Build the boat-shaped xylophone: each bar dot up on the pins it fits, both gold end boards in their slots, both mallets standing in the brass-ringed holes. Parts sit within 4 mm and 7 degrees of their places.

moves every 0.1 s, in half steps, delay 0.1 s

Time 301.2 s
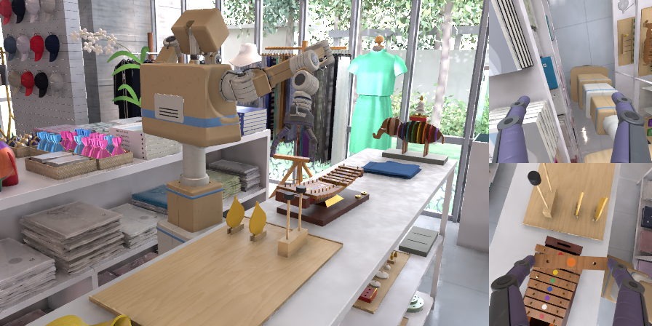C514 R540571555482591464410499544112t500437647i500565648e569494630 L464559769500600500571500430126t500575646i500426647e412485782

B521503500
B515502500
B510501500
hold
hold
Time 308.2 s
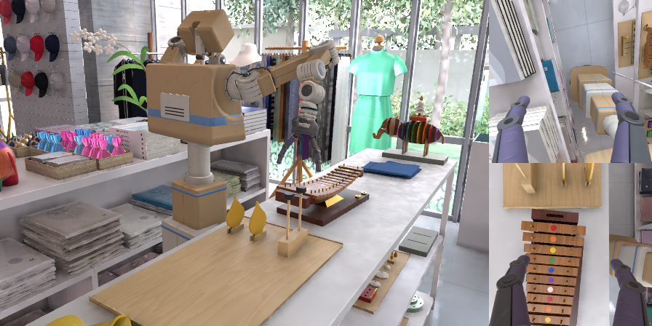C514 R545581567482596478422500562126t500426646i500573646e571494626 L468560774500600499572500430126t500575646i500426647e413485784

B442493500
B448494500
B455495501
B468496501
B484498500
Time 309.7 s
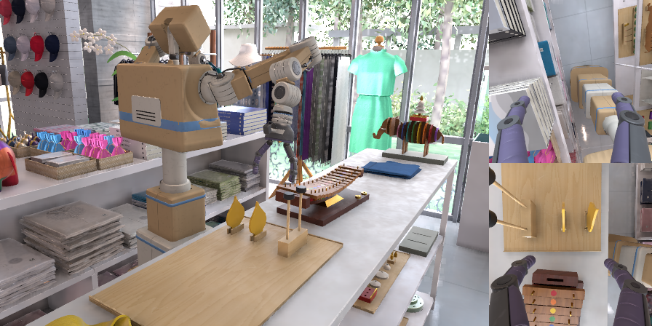C514 R521580534484597480421500562108t500437646i500561647e551493595 L446560746500600500572500430126t500575646i500426647e394485759

R414486444509496492500t500506500i500488500
R402490468508496494500t500505500i500488500
R402502489507498495500t500507500i500488500
R428528500504500495500t500508500i500488500
R459554502503500497500t500508500i500488500
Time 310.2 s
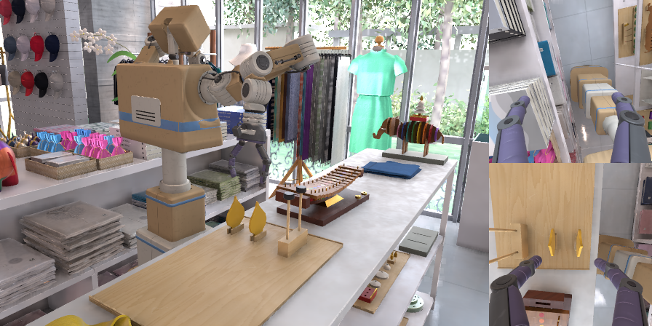C514 R500579523490599488420500560081t500447646i500544647e543494567 L445560746500600500572500430126t500575646i500426647e394485759

R484554500t500508500i500488500
R493540499t500508500i500488500
R497520500t500508500i500488500
Rt500511500i500488500
Rt500512500i500495500
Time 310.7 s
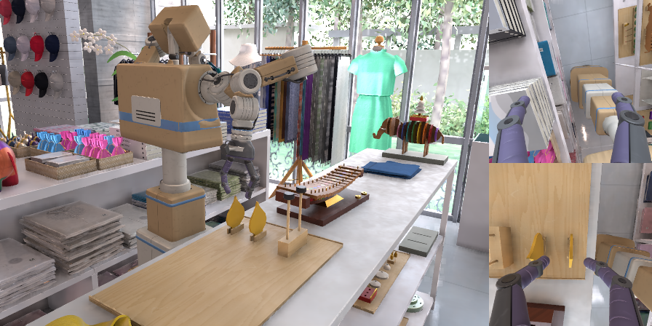C514 R495590523492599489420500559051t500460646i500527647e541501559 L446560746500600500572500430126t500575646i500426647e394485759

Rt500512500i500495500
Rt500512500
R497506497t500502499i500495499
R496522499t500505498i500490497
R494536501t500503499i500497499
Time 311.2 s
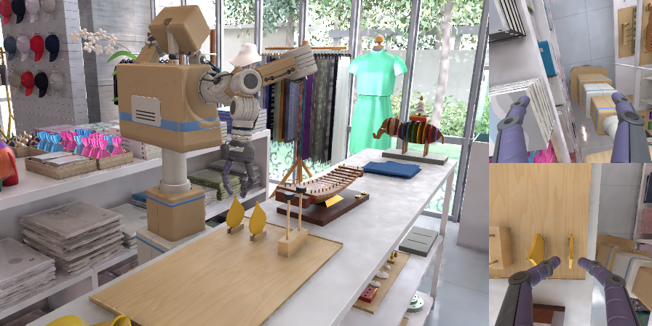C514 R495591523491599489420500560026t500476646i500519647e541501559 L446560746500600500572500430126t500575646i500426647e394485759

R496544499t500508499i500492498
R497540500t500502501i500505501
R497534500i500501500
R497520500t500499501i500507502
hold
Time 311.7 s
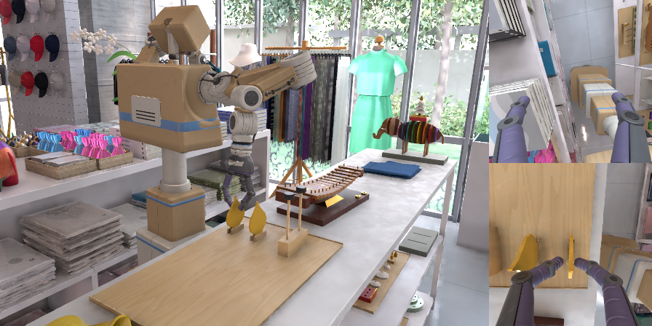C514 R495601523491599489420500560018t500480646i500515645e540506555 L446560746500600500572500430126t500575646i500426647e394485759

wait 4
R496498499
hold
R496498499
hold
hold
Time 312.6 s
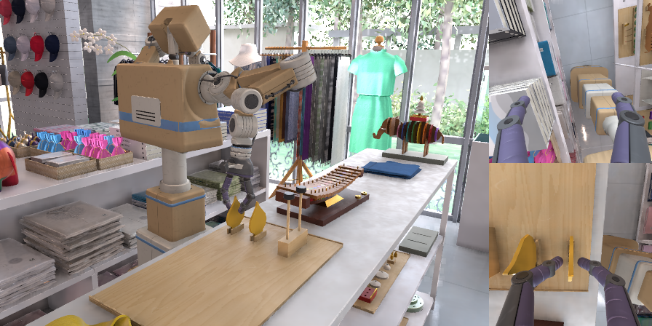C514 R495603523491599489420500560022t500480646i500519647e540506555 L446560746500600500572500430126t500575646i500426647e394485759

Rt500505500i500495500
hold
Rt500505500i500494500
Rt500505500i500494500
Rt500505500i500494500
Rt500505500i500494500
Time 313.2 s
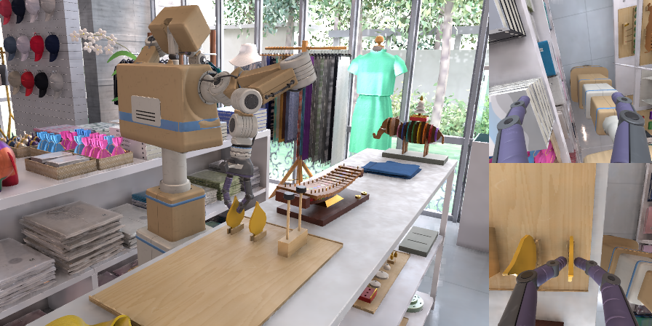C514 R495603523491599489420500560008t500487646i500512647e540507555 L446560746500600500572500430126t500575646i500426647e394485759

Rt500505500i500494500
Rt500501500i500498499
Rt500506497i500489495
Rt500511494i500481490
R497494500t500515492i500478487
R497480500t500514493i500479488
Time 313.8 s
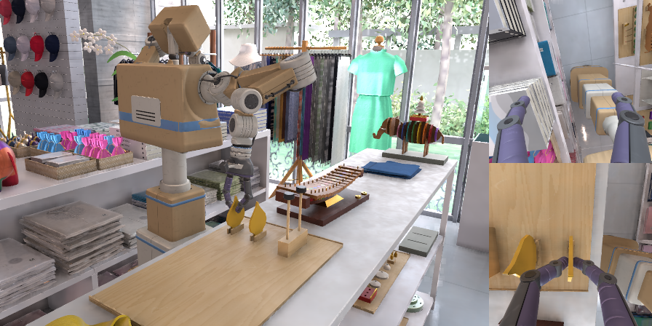C514 R495603523491599489420500560001t500491646i500508647e540507555 L446560746500600500572500430126t500575646i500426647e394485759

R497462500t500514493i500478488
R497446500i500478489
R500438500500496500500
R509432505500486500500
R520436511500476500500
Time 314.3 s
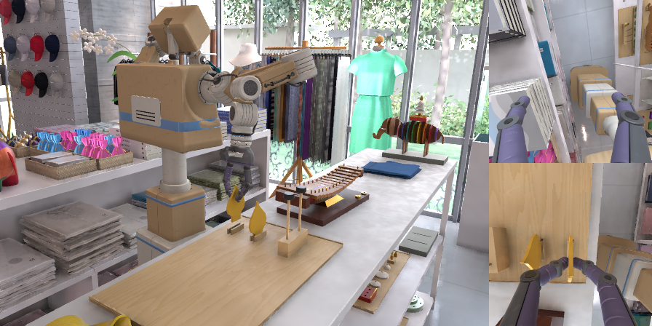C514 R495593523491599488419500559000t500491645i500508646e541502558 L446560746500600500572500430126t500575646i500426647e394485759

R528456516500468500500
R533478517503466500500
R534486515503462500500
R534486515500462500500
R534486518500462500500
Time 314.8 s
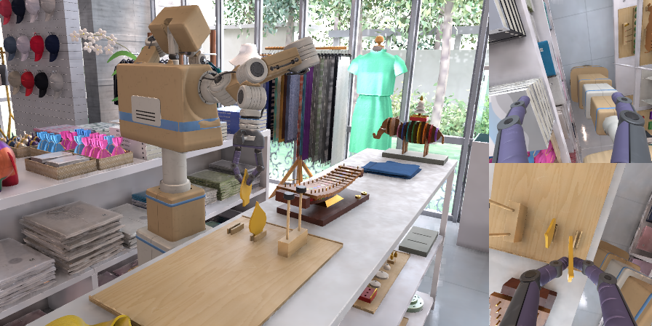C514 R503583526495599487406500534000t500491645i500508646e544495568 L446560746500600500572500430126t500575646i500426647e394485759

R533486517501464498500
R533488517501464498500
R534488515501462498500
R534486515500462500500
R534486515500464500500
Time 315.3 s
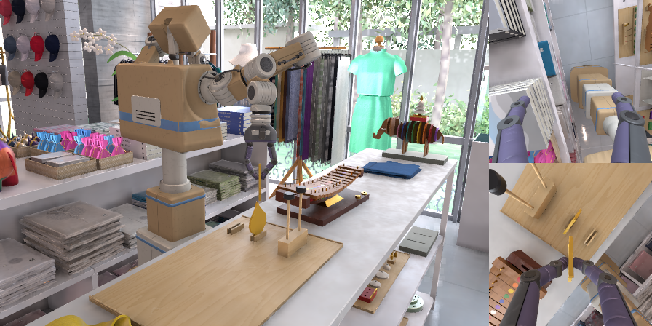C514 R513580531500599486400500500000t500491645i500508646e546491577 L446560746500600500572500430126t500575646i500426647e394485759

R534486518500462500500
R534486518501462498500
R534486515501462498500
R534486515501464498500
R534486515501462498500
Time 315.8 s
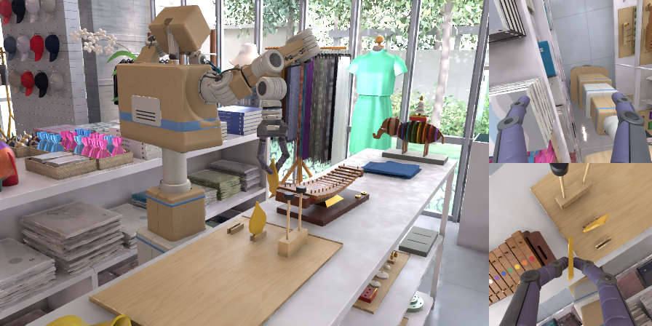C514 R523577535504599487406500466000t500491645i500508646e547488586 L446560746500600500572500430126t500575646i500426647e394485759

R534486518500462500500
R534486518500462500500
R534488515498464499500
R531492513500466497500
R527500512501470498500
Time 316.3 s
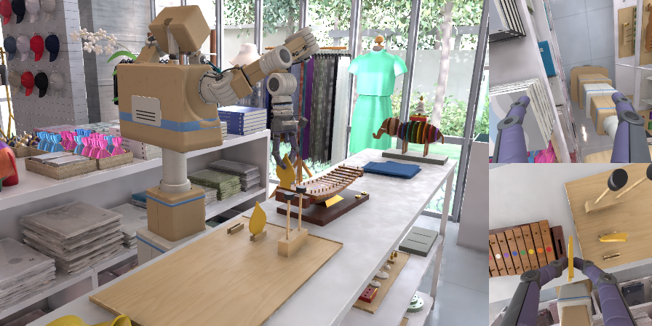C514 R533574540508599489422499437000t500491645i500508646e547486593 L446560746500600500572500430126t500575646i500426647e394485759

R518514510501478498500
R509522505500488500500
R500514503500496500500
R497502500
hold
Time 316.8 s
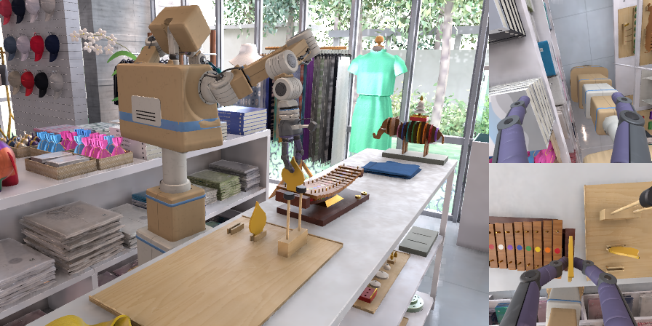C514 R538578542510599491434500425000t500491645i500508646e548488594 L446560746500600500572500430126t500575646i500426647e394485759

hold
R497498500
R498502499
R498506499
R498508499
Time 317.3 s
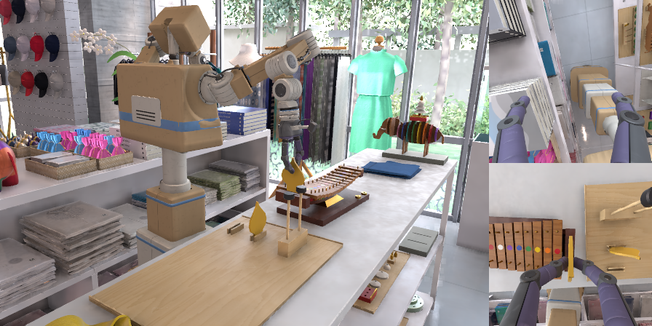C514 R538579542510599491434500425000t500491645i500508646e548488593 L446560746500600500572500430126t500575646i500426647e394485759

R497506500
R496504499
R496502499
R496502499
R497504500
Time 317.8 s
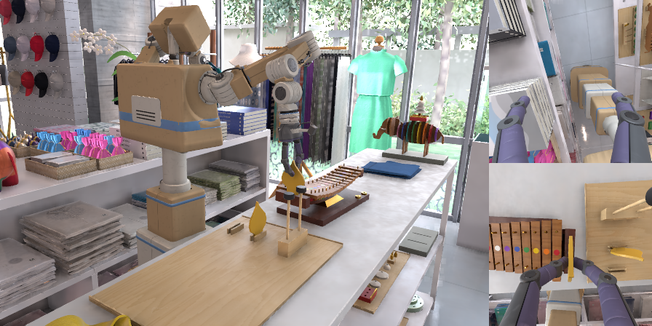C514 R538581542510599491434500425000t500491645i500508646e549489593 L446560746500600500572500430126t500575646i500426647e394485759

R497506500
R497508500
R497508500
R497508500
R497508500
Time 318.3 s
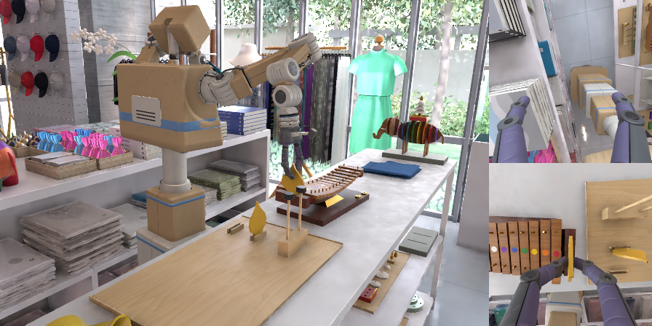C514 R538583542510599491434500425000t500491645i500508646e549491592 L446560746500600500572500430126t500575646i500426647e394485759

R496506499
hold
R497498500
hold
hold
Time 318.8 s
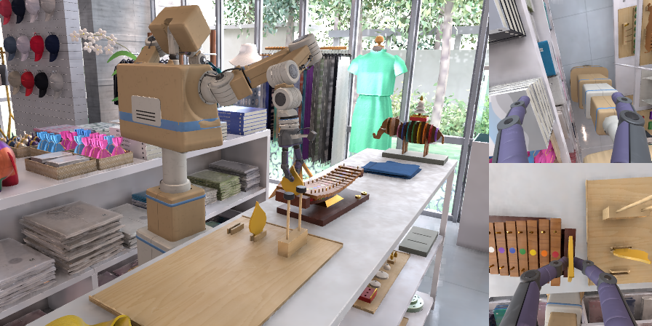C514 R538585542510599491434500425000t500491645i500508646e550492591 L446560746500600500572500430126t500575646i500426647e394485759

hold
Rt500510496i500484493
R497500500t500503499i500495498
R497498500t500499500i500501500
R496494499t500497500i500503500
R496480499t500495500i500506500e494482511
R497458500t500490500i500510500
R497430500t500492500
R497410500t500496500i500505500
